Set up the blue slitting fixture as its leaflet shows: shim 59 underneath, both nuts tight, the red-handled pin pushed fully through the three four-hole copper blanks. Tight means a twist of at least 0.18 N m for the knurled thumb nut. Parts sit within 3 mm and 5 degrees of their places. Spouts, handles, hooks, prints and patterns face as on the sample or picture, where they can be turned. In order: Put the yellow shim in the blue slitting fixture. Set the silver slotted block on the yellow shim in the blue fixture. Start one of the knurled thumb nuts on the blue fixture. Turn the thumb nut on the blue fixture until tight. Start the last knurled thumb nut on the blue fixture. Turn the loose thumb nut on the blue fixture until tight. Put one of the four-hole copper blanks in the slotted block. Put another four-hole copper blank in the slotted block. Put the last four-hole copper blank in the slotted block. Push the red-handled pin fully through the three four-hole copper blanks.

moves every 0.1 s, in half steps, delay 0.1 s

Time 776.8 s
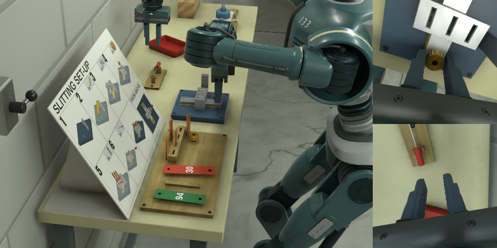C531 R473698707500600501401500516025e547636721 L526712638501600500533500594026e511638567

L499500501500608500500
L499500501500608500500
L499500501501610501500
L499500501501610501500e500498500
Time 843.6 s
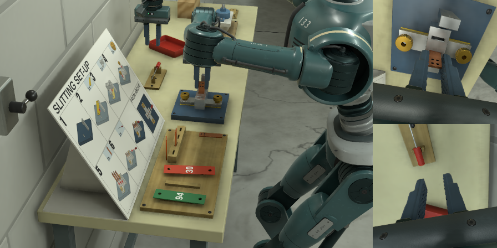C531 R473698707500600501401500516025e547637721 L514704641500600499599500485018e511637567

L500508500
hold
hold
L500500500
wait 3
L500500500500500500510
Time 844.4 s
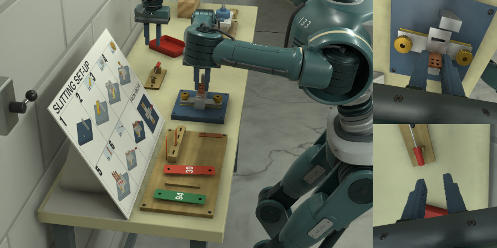C531 R473698707500600501401500516025e547637721 L514705641500600499599500485018e511637567

hold
hold
hold
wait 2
L500482500
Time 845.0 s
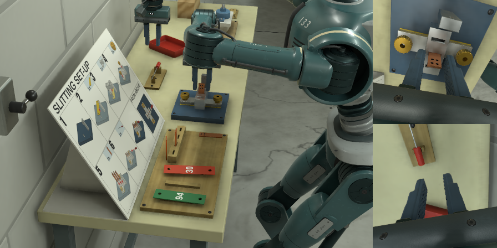C531 R473698707500600501401500516025e547637721 L514705641500600499599500485028e511637567

L500464497500502500500
L494450480500516500500
L488446458500532500500
L474454423500548500500
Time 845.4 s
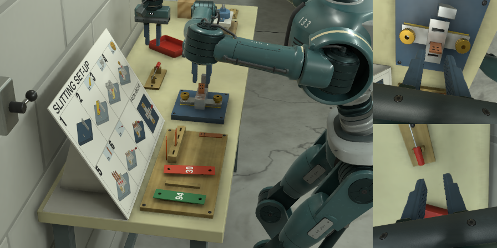C531 R473698707500600500401500516025e547637721 L512695636500600500596500473028e511633561

L465468395500560500500
L460482381500564500500
L458492376499564499500
L458502376499564499500
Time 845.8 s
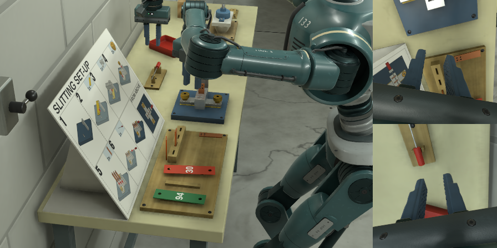C531 R473698707500600500401500516025e547637721 L503690608500600500569500428028e513633536

L459508375497566500500
L459512375499566501500e545512399
L461516379500564500500
L464522393499560499500
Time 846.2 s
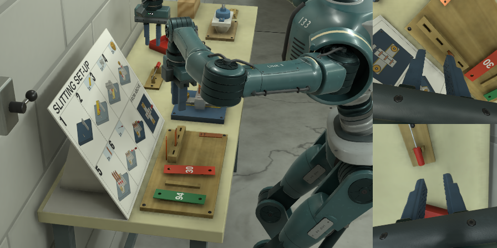C531 R473698707500600500401500516025e547637721 L495692584500600501533501406028e523637513

L469526409497552500500
L479524438499538501500
L488522463499524501500
L494514483
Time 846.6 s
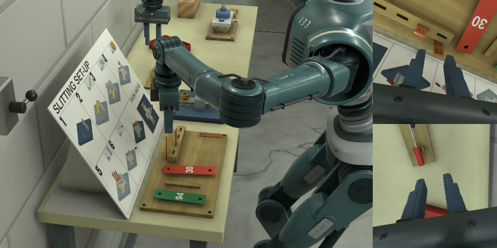C531 R473698707500600501401500516025e547637721 L490698569500600500502500400028e529641505

hold
L500500500500502500500
hold
hold
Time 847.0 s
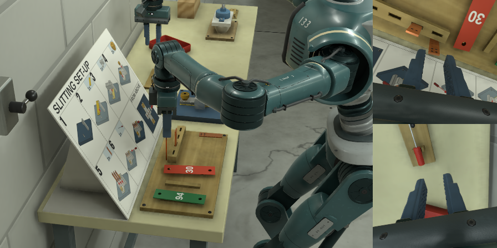C531 R473698707500600501401500516025e547637721 L490698568500600500501500400028e529641504

L499512501500498500500
L499524501
L499530501
L499530501
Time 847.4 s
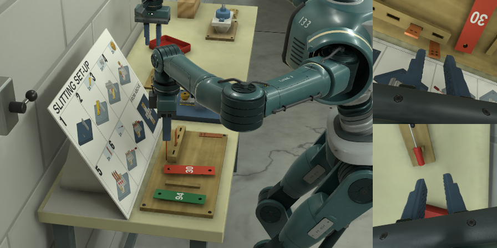C531 R473698707500600501401500516025e547637721 L490703569500600500502500400028e529642504

L500528500
L500522500
L500512500
hold
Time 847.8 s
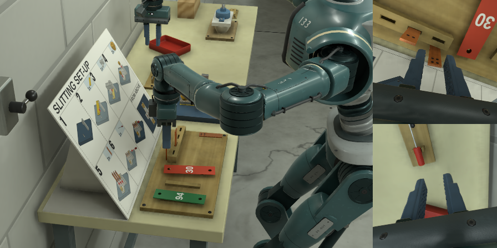C531 R473698707500600501401500516025e547637721 L490707569500600500502500400028e529644505

hold
hold
L500500500500500500486
hold
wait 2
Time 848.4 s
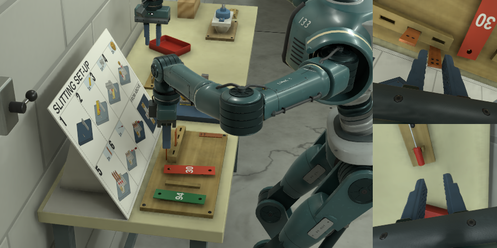C531 R473698707500600501401500516025e547637721 L490707569500600500502500400018e529644505

hold
L500500500500500500495
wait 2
L500480500
L500460500500498500500
L501442504500490500500e499472504
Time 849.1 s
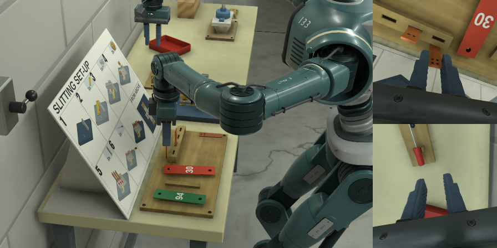C531 R473698707500600501401500516025e547637721 L490703569500600500503500400018e529643504

L504430513500480500500e496468507
L512418537499466499500e484460526
L520414563499454499500
L529428589500448500500
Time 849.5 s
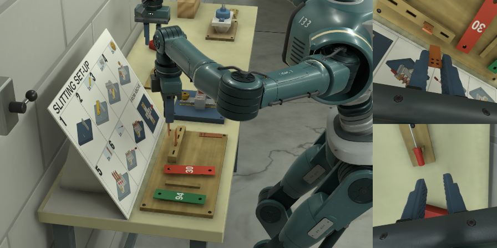C531 R473698707500600501401500516025e547637721 L492686576500600499527499404018e526634510

L535446608503444500500
L539464618501444499500
L539476624500444500500e462464600
L539488624501444501500e469470604
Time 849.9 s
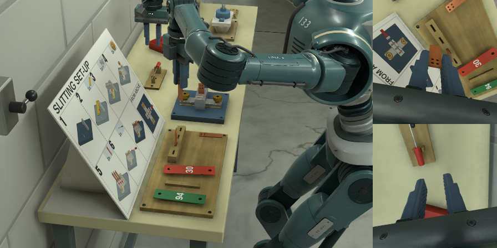C531 R473698707500600501401500516025e547637721 L500677602500600499564499423018e517627529

L541496625503444500500e477476608
L539506624503444500500e485480613
L541514622500444500500
L538524620500446500500
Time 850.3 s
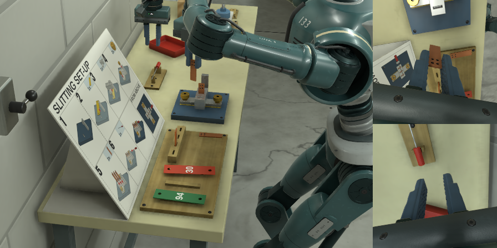C531 R473698707500600501401500516025e547637721 L511678632500600499592499461018e513622555

L533534610501450501500
L523552575503462500500
L511566538503478500500
L502560513501490501500
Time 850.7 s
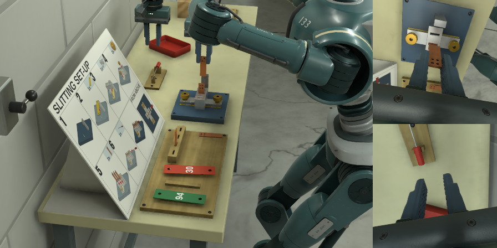C531 R473698707500600501401500516025e547637721 L515688646501600499599499484018e514626572

L499542501
L499522499
hold
hold
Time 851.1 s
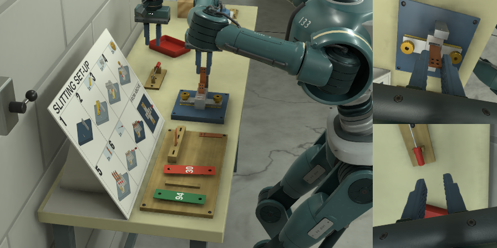C531 R473698707500600501401500516025e547637721 L515694646500600499599500485018e513629572

L500500500
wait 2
L500502500
L501508499501498499500
L500510497
L499510499
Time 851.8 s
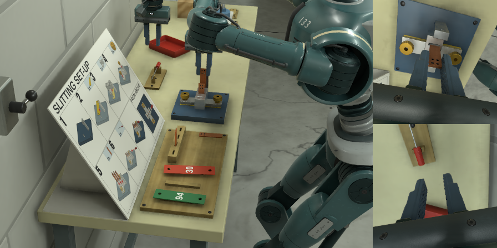C531 R473698707500600501401500516025e547637721 L515696646500600500599500486018e513630572

L500510500
L500512500
L500512500
L501512501
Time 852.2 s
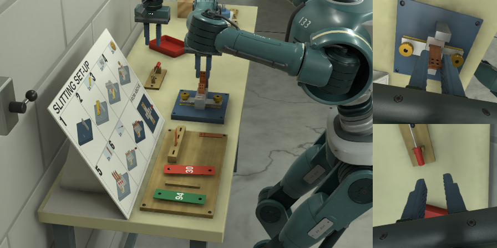C531 R473698707500600501401500516025e547637721 L515698646500600500599500486018e513631572

L501510501
L501510501
L500512500
L500512500
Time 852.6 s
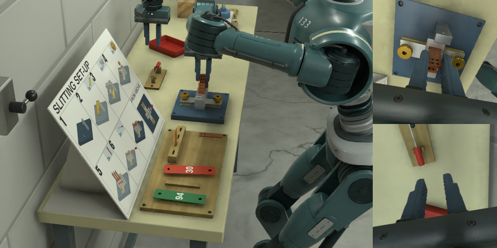C531 R473698707500600501401500516025e547637721 L515701646500600500599500486018e513632572

L500510500
L501512501
L501512501
L500512500
